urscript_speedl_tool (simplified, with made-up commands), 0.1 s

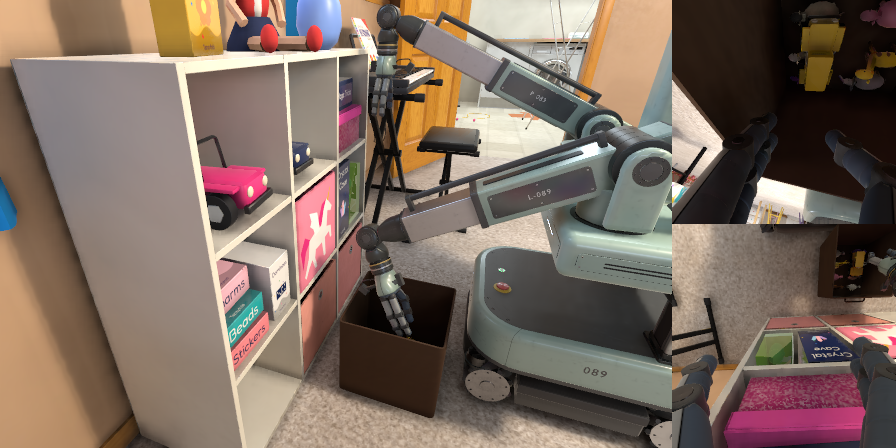R 149 188 1206, 0 100 0, -35 0 -94, 126, tips 0 -75 146, 12 74 147, -12 74 147. L 175 663 761, 36 84 -40, 47 21 86, 47, tips 0 49 145, 12 -15 156, -12 -14 156. Camera 897, 0 44 90, 100 0 0

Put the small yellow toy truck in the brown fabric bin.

right: speedl(in_tool([0.000, 0.000, 0.000, 0.00, 0.00, 0.00]), a=5)
right: rq_move(0)
right: set_thumb([0.000, 0.000, 0.000])
right: set_index([0.000, 0.000, 0.000])
right: set_middle([0.000, 0.000, 0.000])
left: speedl(in_tool([-0.086, -0.037, -0.147, 0.00, 0.00, 0.00]), a=5)
left: rq_move(160)
left: set_thumb([0.000, 0.000, 0.000])
left: set_index([0.000, 0.000, 0.000])
left: set_middle([0.000, 0.000, 0.000])
